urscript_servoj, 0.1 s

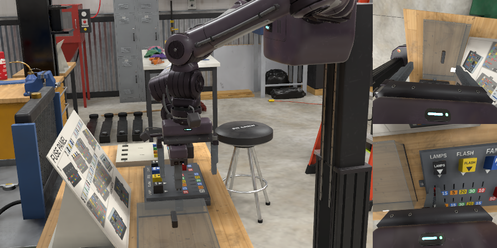R joints 64 -11 -93 47 -73 -20 153, 459 99 43, 0 0 -100, -12 -99 0, 4. L joints 102 55 -124 98 -65 4 35, 475 316 163, 0 0 -100, 99 -12 0, 110. Torso joints 938. Base. Camera 697 1353 565, -20 -94 -26, -98 22 -3
servoj([1.1124, -0.1893, -1.6299, 0.8278, -1.2768, -0.3512, 2.6685]) # right
rq_move(245) # right
servoj([1.7844, 0.9546, -2.1667, 1.7050, -1.1385, 0.0630, 0.6124]) # left
rq_move(0) # left
set_torso([0.938])
set_base([0.000, 0.000, 0.0000])

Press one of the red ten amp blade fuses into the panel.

servoj([1.1124, -0.1901, -1.6298, 0.8264, -1.2770, -0.3509, 2.6679]) # right
rq_move(255) # right
set_base([0.000, 0.000, 0.0002])
